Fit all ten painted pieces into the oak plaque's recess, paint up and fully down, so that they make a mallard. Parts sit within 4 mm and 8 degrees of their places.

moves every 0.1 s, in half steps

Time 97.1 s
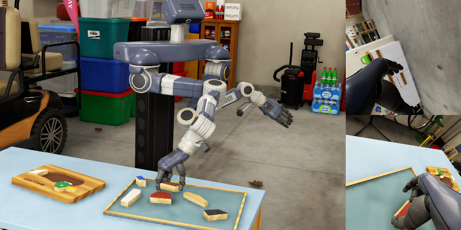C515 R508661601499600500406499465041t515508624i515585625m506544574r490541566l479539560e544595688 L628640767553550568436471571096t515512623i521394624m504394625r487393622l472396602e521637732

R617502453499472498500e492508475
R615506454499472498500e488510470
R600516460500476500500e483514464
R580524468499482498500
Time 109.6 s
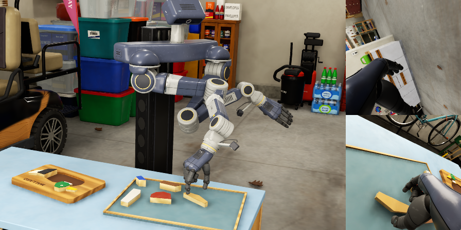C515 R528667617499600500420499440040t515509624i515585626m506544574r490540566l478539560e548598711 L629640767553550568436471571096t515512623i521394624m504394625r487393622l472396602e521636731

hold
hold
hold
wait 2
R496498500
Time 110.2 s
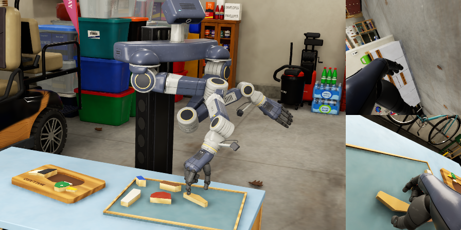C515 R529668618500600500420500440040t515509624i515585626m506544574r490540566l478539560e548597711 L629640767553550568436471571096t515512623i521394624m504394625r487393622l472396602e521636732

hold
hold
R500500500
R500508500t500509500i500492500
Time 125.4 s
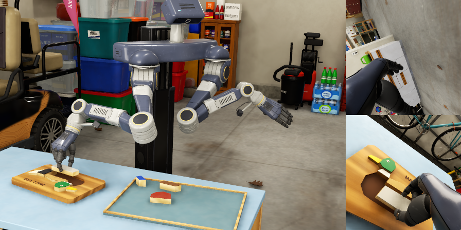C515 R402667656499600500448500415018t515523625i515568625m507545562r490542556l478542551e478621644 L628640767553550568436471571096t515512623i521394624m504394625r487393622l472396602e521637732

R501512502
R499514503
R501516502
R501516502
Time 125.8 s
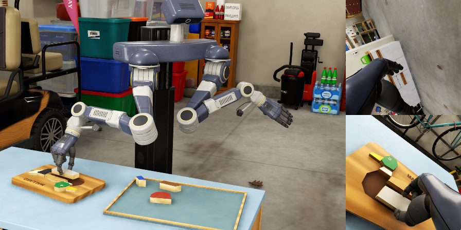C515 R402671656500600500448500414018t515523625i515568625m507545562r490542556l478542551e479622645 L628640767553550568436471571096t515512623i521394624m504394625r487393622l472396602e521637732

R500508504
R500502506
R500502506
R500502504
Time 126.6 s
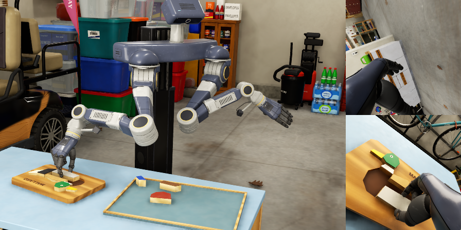C515 R402673657500600500448500414018t515523625i515568625m507545562r490542556l478542551e479623645 L628640767553550568436471571096t515512623i521394624m504394625r487393622l472396602e521637732

Rt501510498i502490498r500501500
R499496503t500504499i500496499
Rt500499500i500501500r500499500
R501496502t500498500i500502500r500499500
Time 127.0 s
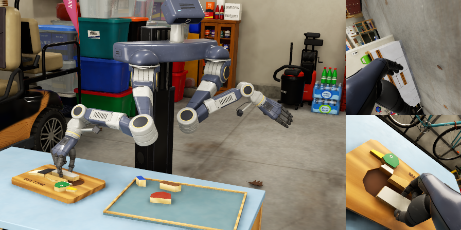C515 R402673657500600500448500414020t514522624i514569626m507545562r490543556l478542551e479623645 L628640767553550568436471571096t515512623i521394624m504394625r487393622l472396602e521637732

R501490504t500497500i500503500e499492496
R503482501t500496500i500504500e500488494
R510474492500498500500t500489500i500512500m500499505r500500503l500499501e510486494
R521466478500494500500m500498507r500499504l501498505e526484494
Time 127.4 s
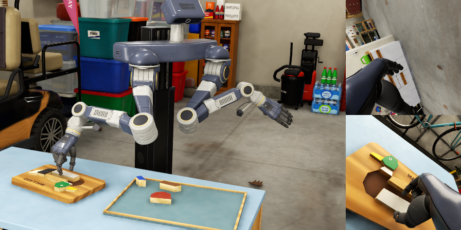C515 R403669656500600500449500414028t514517625i515575626m507545563r490542557l478541551e479621644 L628640767553550568436471571096t515512623i521394624m504394625r487393622l472396602e521637732

R539462463500492500500t500494500m500499508r500499507l500499504e548478496
R557464449500490500500m500500506l500499503e572474501
R577472434500486500500t501500500m500500505r500500504l500500502e596474513
R593482426500482500500r500500502e613474528
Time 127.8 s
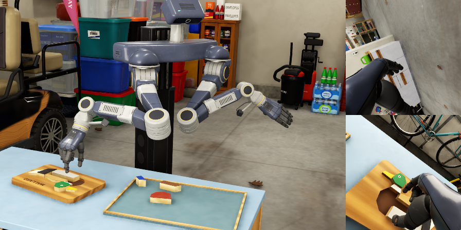C515 R415662644499600500456500410037t514511625i515583626m507544572r490541564l478540556e495616645 L628640767553550568436471571096t515512623i521394624m504394625r487393622l472396602e521637732

R600492427500480500500r500500502l500500502e613476541
R602496433499480498500e606478550
R605498440499480498500l500500502e601478558
R608498446500480500500e592478567
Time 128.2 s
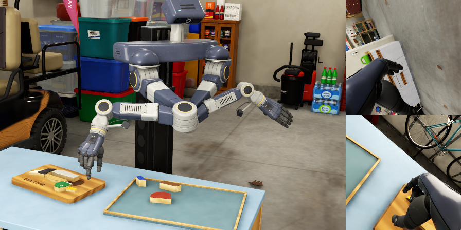C515 R438661629500600500470500405037t515511625i515583626m507543574r490541566l478540558e518611656 L628640767553550568436471571096t515512623i521394624m504394625r487393622l472396602e521636732

R609498454500480500500l501500501e582478570
R612498461500482500500e574476576
R614500467499482498500l501499501e566478579
R617500474499480498500e556478581
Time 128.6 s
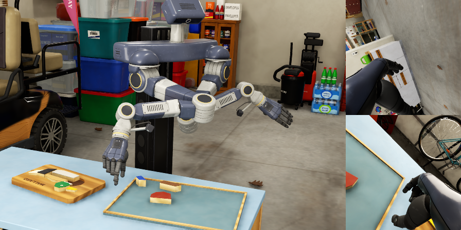C515 R460661621500600501482500402037t515511625i515583626m507543574r490541566l479540559e535606672 L628640767553550568436471571096t515512623i521394624m504394625r487393622l472396602e521637732

R618502483498480501500e550478587
R616504488498482501500e541480587
R604514495500484500500e531486576
R585524498500486500500
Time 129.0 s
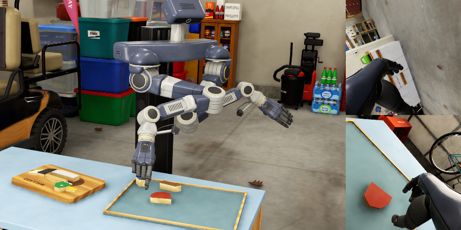C515 R488663617499600500498500400037t515511625i515583626m507543574r490541566l479539560e544602690 L628640767553550568436471571096t515512623i521394624m504394625r487393622l472396602e521636732

R561524501499490498500
R538520502499494498500
R518512501500496500500
hold
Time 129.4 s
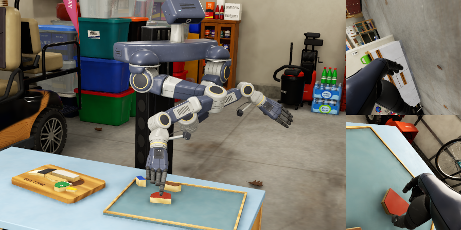C515 R498668617500600500503500400037t515511625i515583626m507543574r490541566l479539560e545603697 L628640767553550568436471571096t515512623i521394624m504394625r487393622l472396602e521637732

R499498503
hold
R498500501
R498508501
R499516503
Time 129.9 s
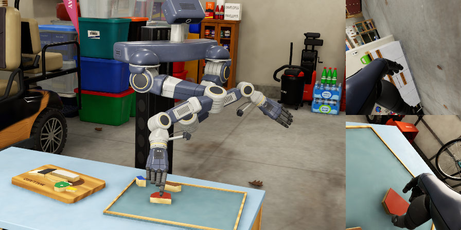C515 R497668617500600500504500400037t515511625i515583626m507543574r490541566l479539560e545604697 L628640767553550568436471571096t515512623i521394624m504394625r487393622l472396602e521637732

R501522502
R501522502
R499516503
R499508503
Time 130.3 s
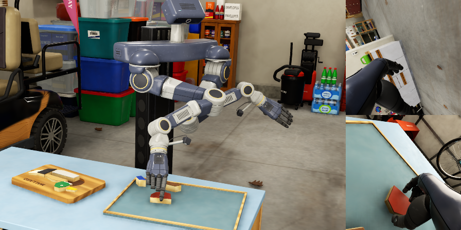C515 R498673617500600500504500400037t515511625i515583626m507543574r490541566l479539560e545607698 L628640767553550568436471571096t515512623i521394624m504394625r487393622l472396602e521637732

R500504500
hold
hold
hold
R499498503t500504500i500495500
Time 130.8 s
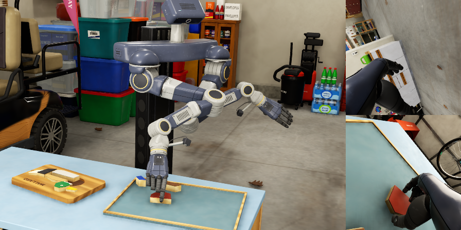C515 R498673617500600500504500400037t515511625i515583626m507543574r490541566l479539560e544607698 L628640767553550568436471571096t515512623i521394624m504394625r487393622l472396602e521637732

hold
Rt500504500i500495500
Rt500504500i501495500
Rt500499500i501499500
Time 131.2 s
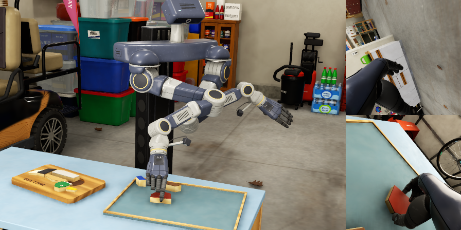C515 R498673617500600500504500400031t515514625i515578626m507543574r490541566l479539560e545607698 L628640767553550568436471571096t515512623i521394624m504394625r487393622l472396602e521637732

Rt500504499i501494499l500500499
Rt501510499i501490499m500500497r500500497l500500498
Rt501514498i501487498l501500497
R498492501m500500497r500500497
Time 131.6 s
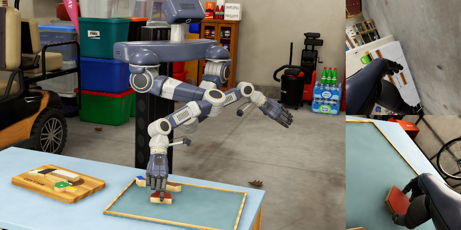C515 R498673617500600500504500400029t515515624i515576625m507543571r490540563l479539557e545607698 L628640767553550568436471571096t515512623i521394624m504394625r487393622l472396602e521637732

R498478501t501514498i501486498m500500497r500500497l501501497e504480494
R492466501500506500500m500500497r500500497
R482460503500514500500m500500497r500500497l500500498
R464460502500526500500m500500497r500500497l500500498
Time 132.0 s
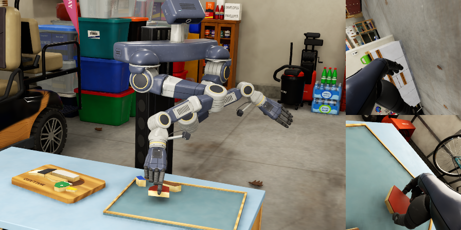C515 R495666617500600500496500400029t515515624i515576626m507543568r490540560l479539555e546602697 L628640767553550568436471571096t515512623i521394624m504394625r487393622l472396602e521637732

R443464504500540500500
R422472505500554500500m500500497r500501497l500501498e498454468
R402484509500570500500e493450455
R392494516500578500500e486450445
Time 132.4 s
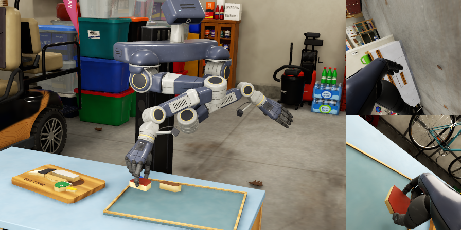C515 R477661618500600500452500412029t515515624i515576626m507543565r491541557l479540552e545592690 L628640767553550568436471571096t515512623i521394624m504394625r487393622l472396602e521637732

R390498521500580500500m500501498r499501499l500501499e480454439 Le502498499
R390498527500582500500
R392500531501582502500
R392500537501582502500m500501499r500501499l500501499
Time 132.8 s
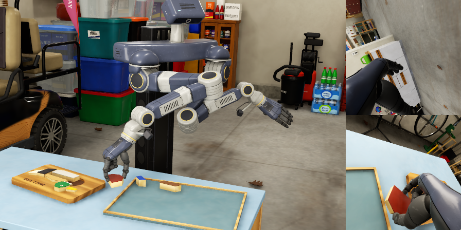C515 R453661624501600500410501456030t515515624i515576626m507545563r490542556l478541552e540585676 L628640767553550568436471571096t515512623i521394624m504394625r487393622l472396602e521637732

R392500542501582502500
R392500548501582502500e454546434
R394498553501582502500e441538429
R405500553500576500500e434536432
